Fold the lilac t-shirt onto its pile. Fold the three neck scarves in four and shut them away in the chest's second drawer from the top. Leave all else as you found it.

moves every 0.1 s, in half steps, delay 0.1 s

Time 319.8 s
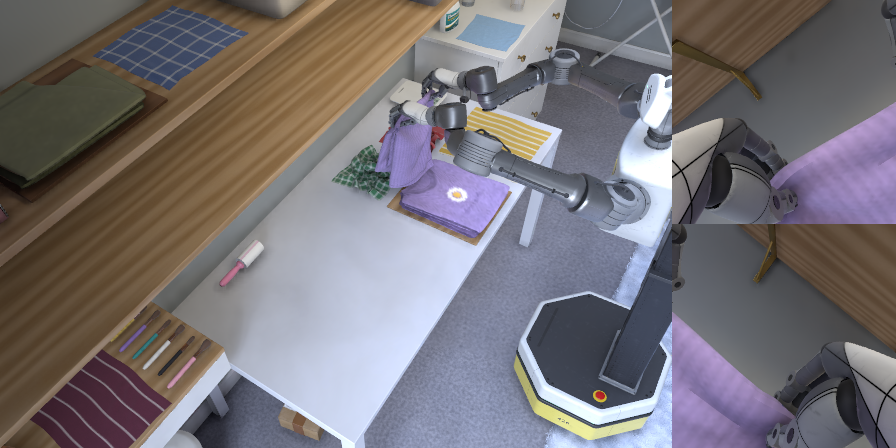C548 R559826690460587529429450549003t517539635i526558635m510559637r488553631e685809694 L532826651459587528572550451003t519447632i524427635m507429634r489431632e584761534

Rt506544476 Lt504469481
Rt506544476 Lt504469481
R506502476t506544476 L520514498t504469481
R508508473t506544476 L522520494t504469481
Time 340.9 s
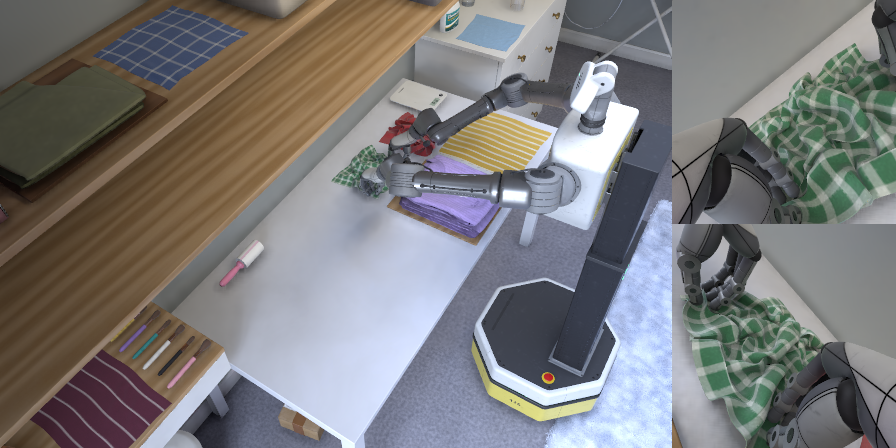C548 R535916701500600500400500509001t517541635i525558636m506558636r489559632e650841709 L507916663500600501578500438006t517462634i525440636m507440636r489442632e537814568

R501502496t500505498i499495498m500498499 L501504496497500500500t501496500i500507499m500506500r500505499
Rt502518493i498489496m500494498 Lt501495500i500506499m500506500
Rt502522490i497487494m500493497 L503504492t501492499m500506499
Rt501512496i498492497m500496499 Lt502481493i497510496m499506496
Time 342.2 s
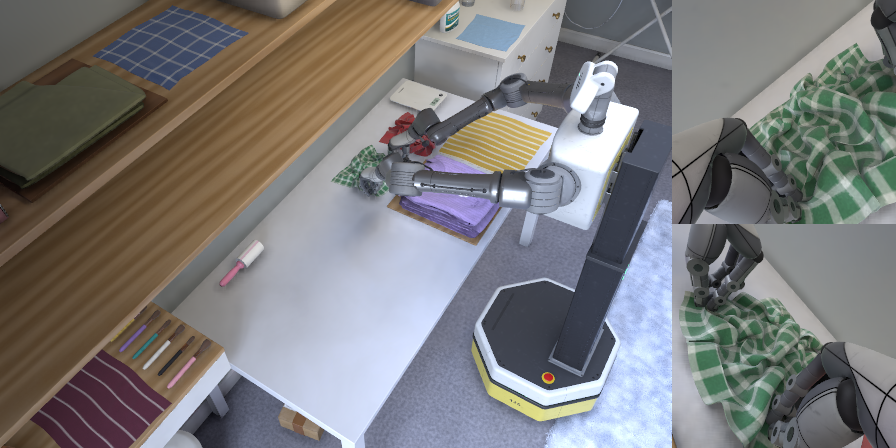C548 R534916701500600500400500509000t518545633i525555635m506553635r489556632e649841708 L506916663500600500578500438000t517458635i525446636m508445637r489448631e537813569

Lt506455475
Lt506455475
Lt506455475
R505496496500502500500 L502498491t506455475
R506484499499504502500 L499484492500498503500t506455475
R504468505500508503500 L496466489502496504500t506455475
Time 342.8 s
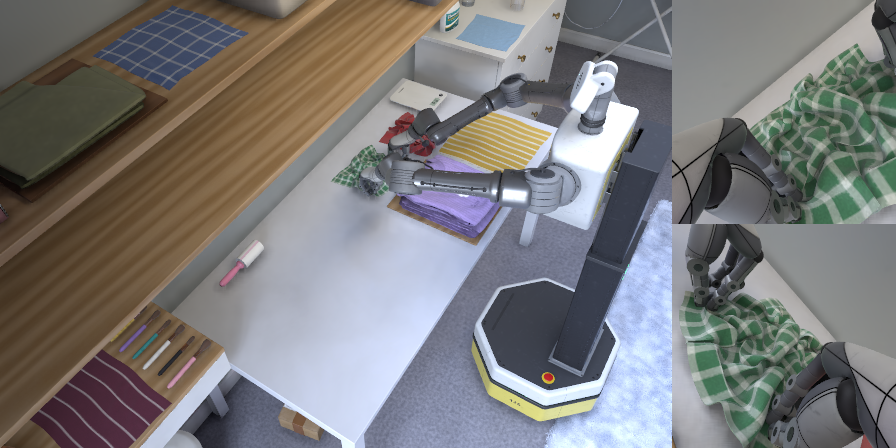C548 R534915701499600500400499510000t518545633i525555635m506553635r489556632e649841708 L506915663500600500578500438000t517458635i525446636m508445637r489448631e537812570

R503450510502514507500 L493452489504496505500t506455475
R501442511503516510500 L489442489505496506500t506455475e503486515
R502440514503516510500 L489440489504496508500t506455475
R500438513501516508500t500504500i499497499e475484493 L487438487504494508500t506455475
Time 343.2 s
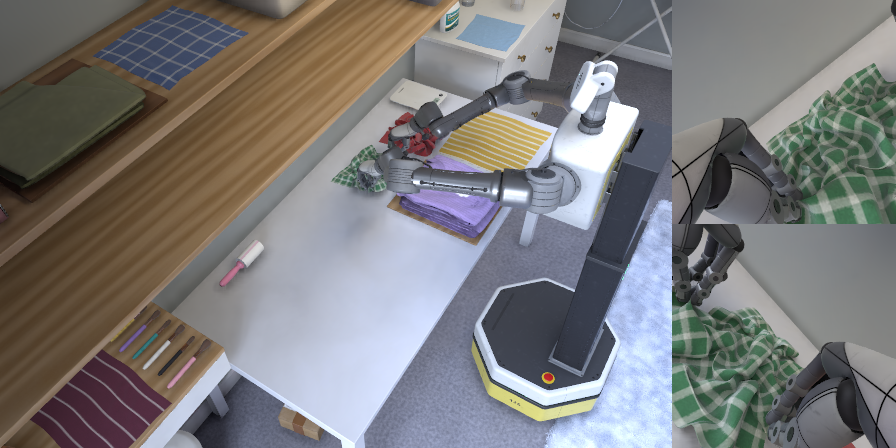C548 R533905704494600501402494519000t518545633i525555635m506553635r489556632e653840711 L504905662495600504580506440000t517458635i525446636m508445637r489448631e535806566

R500440513501516508500e471482492 L487440487505494506500t506455475
R501438511504516508500 L489438489507496508500t506455475
R502438507505516509500t500503499 L491440485505498509500t506455475
R504438505506518512500t500503499 L491438483506498512500t506455475e502488504
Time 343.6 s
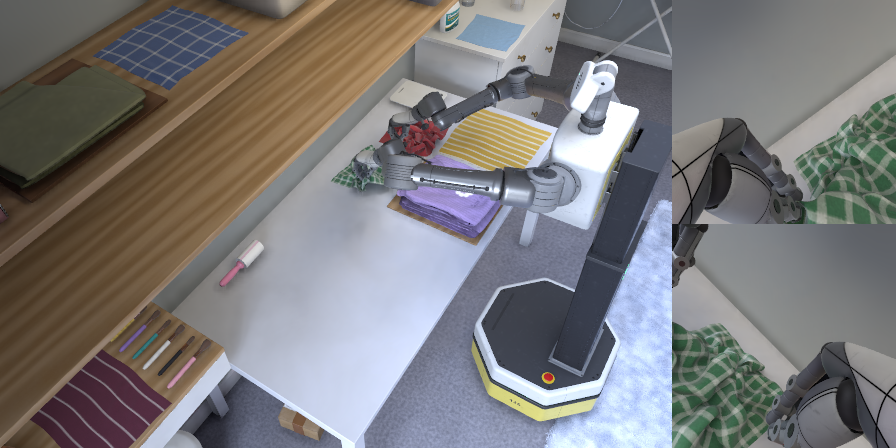C548 R533891708487599504406486531000t518545634i525556636m506554635r489556632e655836714 L500890661489599509581514444000t517458635i525446636m508445637r489448631e533798560

R505438504506518512500t500503499 L492438484507498513500t506455475
R504438501507516513500t500502499i499497499 L492438484509500512500t506455475
R504436501507516513500e471494488 L491440483507500511500t506455475
R504438501507516513500e471492488 L493440482506500512500t506455475
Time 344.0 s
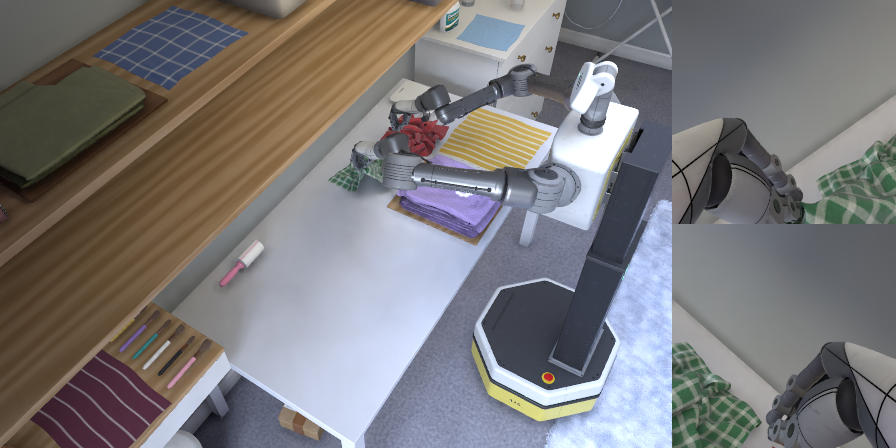C548 R533876710478597511413475542000t518545634i525556636m506554635r489556632e657835715 L497875659479597515580525446000t517458635i525446636m508445637r489448631e532791553

R503438502507516513500e470496487 L494438485507500513500t506455475
R506438499507514513500e469494488 L492438484509500512500t506455475
R507438498507510511500 L495440481507500511500t506455475
R508436493507506511500 L500440480507500511500t506455475
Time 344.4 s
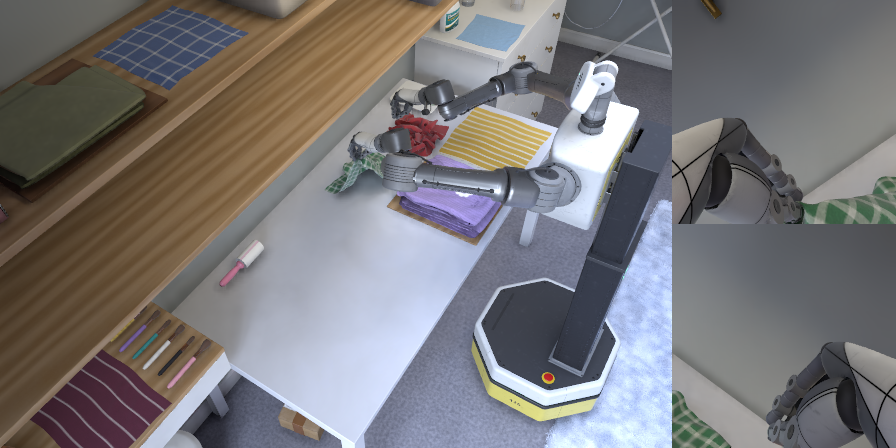C548 R533862711470593519422464551000t518545634i525556636m506554635r489556632e657833716 L495861656471593521577536447000t517458635i525446636m508445637r489448631e532785546

R509436489508502509500 L502438478505500509500t506455475e502492501
R509438489507500508500 L503438477505500509500t506455475e503486502
R510436490505500509500 L503438477505500509500t506455475e503488500
R511436489505500509500 L504440478507500508500t506455475e502494501
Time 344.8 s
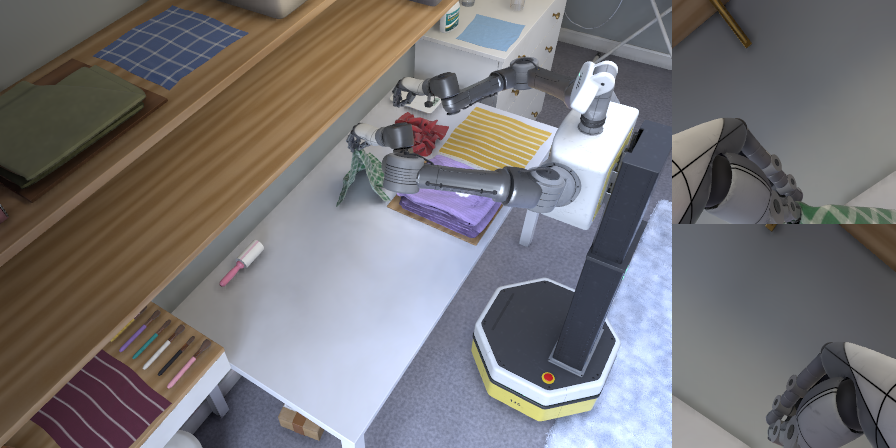C548 R534847710463590525426456551000t518545634i525556636m506554635r489556632e657829717 L494846652463590525574545449000t517458635i525446636m508445637r489448631e533778539

R511438489507500508500 L503438480507500508500t506455475
R509442489507500508500 L502444478504498508500t506455475
R507454491505500506500 L502458484502498507500t506455475
R505472494 L503474490502500504500t506455475
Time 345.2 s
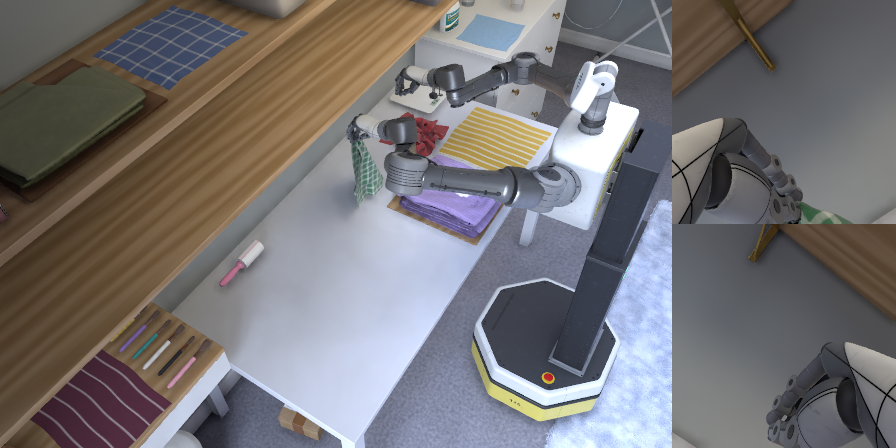C548 R536832708457585529430448548000t518545634i525556636m506554635r489556632e657823719 L494831647457585529571552452000t517458635i525446636m508445637r489448631e535772531

Lt506455475
Lt506455475
L501502498t506455475
Lt506455475
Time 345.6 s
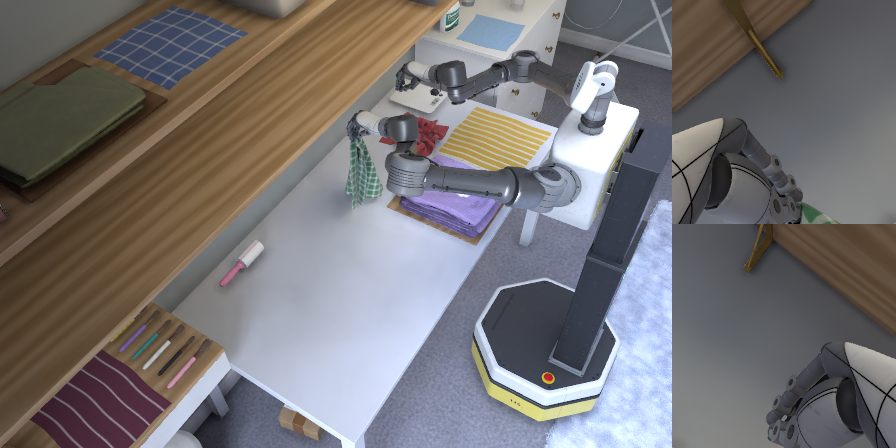C548 R536829708456585530430447548000t518545634i525556636m506554635r489556632e656823719 L494829646456585530570553452000t517458635i525446636m508445637r489448631e535771530

Lt506455475
Lt506455475
R505500496 L504500498t506455475
Lt506455475
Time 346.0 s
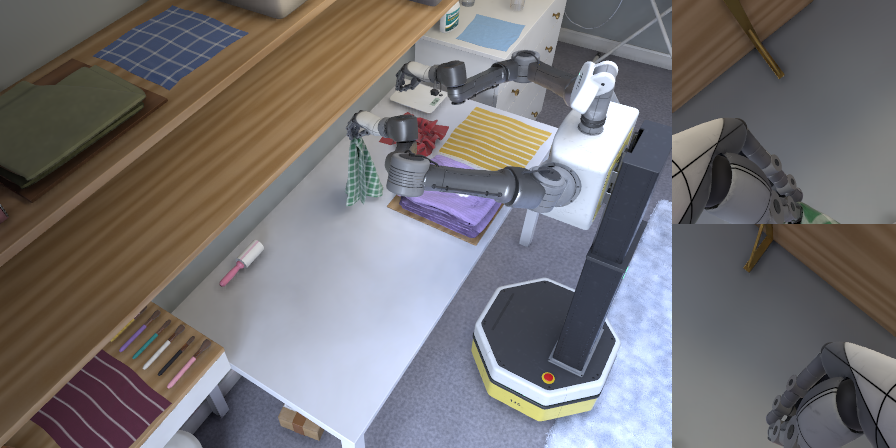C548 R536829708456585530430447548000t518545634i525556636m506554635r489556632e656823719 L494829646456585530570553452000t517458635i525446636m508445637r489448631e535771530

L505500496t506455475
Lt506455475
Lt506455475
L503502500t506455475
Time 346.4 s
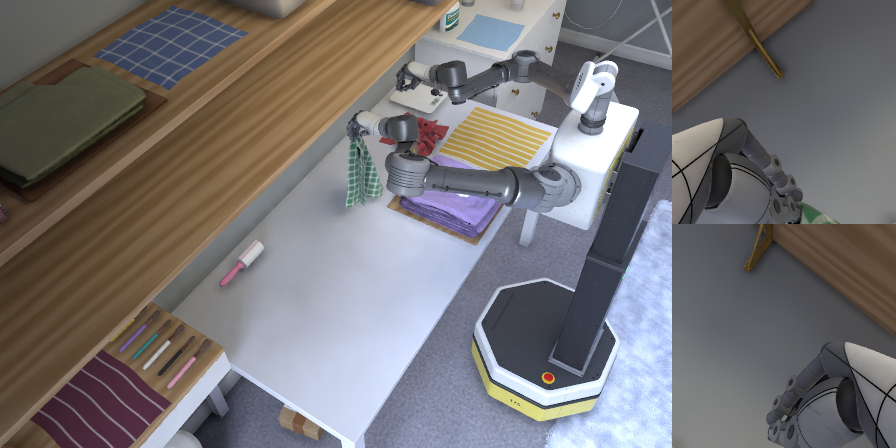C548 R536829708456585530430447548000t518545634i525556636m506554635r489556632e657823719 L494829646456585530570553452000t517458635i525446636m508445637r489448631e535771529

Lt506455475 B500501500
Lt506455475 B499506500
Lt506455475 B497514500
Lt506455475 B496524499
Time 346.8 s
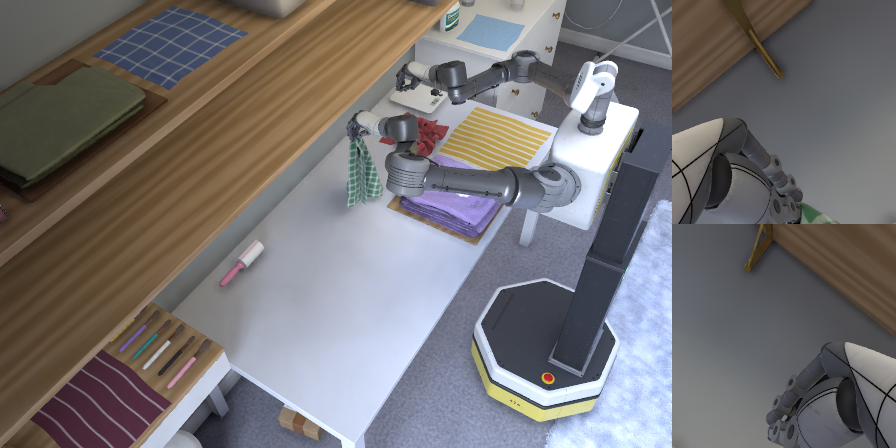C548 R536830708456585529430447548000t518545634i525556636m506554635r489556632e656823718 L494829646456585530570553452000t517458635i525446636m508445637r489448631e534771529

R500496487t500503499 Lt506455475 B495533499
Rt500503499 Lt506455475 B494540499
L506498489502500501500t506455475 B493547500
Lt506455475 B492553500
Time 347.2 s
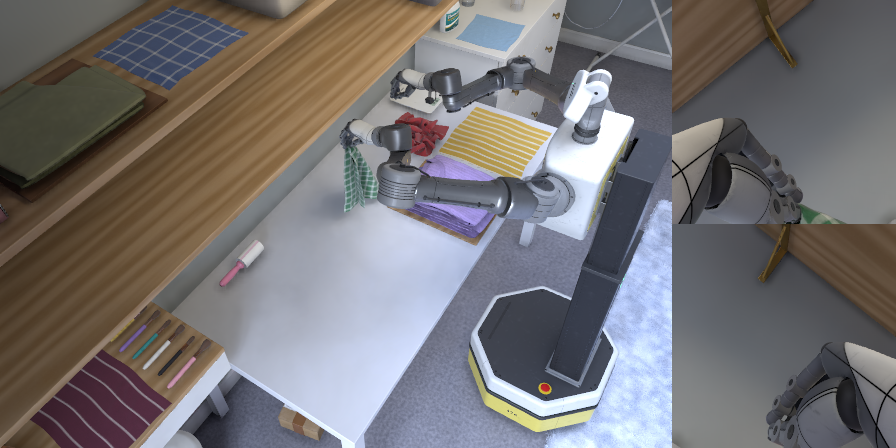C548 R529830696457585530430447548000t518545634i525556636m506554635r489556632e651823705 L487830634457585530570553452000t517458635i525446636m508445637r489448631e529771515

Lt506455475 B492558499
Lt506455475 B492562499
Lt506455475 B492566500
Lt506455475 B491567500
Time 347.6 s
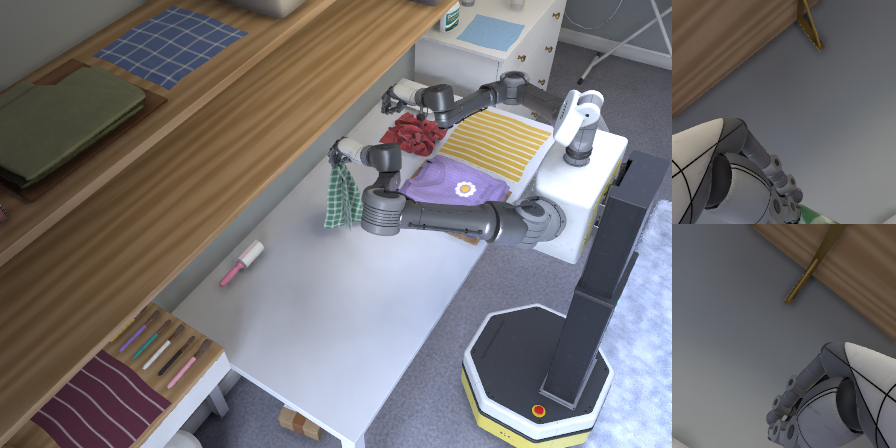C548 R520829673456585530430447548000t518545634i525556636m506554635r489556632e641822683 L477829611456584531570554452000t517458635i525446636m508445637r489448631e518771492

Lt506455475 B491567499
Lt506455475 B491566499
Lt506455475 B491565499
Lt506455475 B491561500
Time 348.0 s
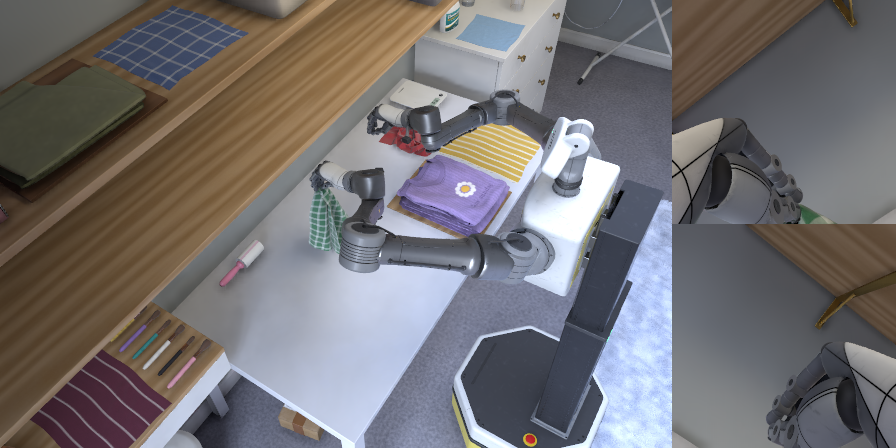C548 R506829646457585530430447548000t518545634i525556636m506554635r489556632e628822656 L464829584456585531570553452000t517458635i525446636m508445637r489448631e504771465

Lt506455475 B491556500
Lt506455475 B492551499
Lt506455475 B493544499
Lt506455475 B494536500
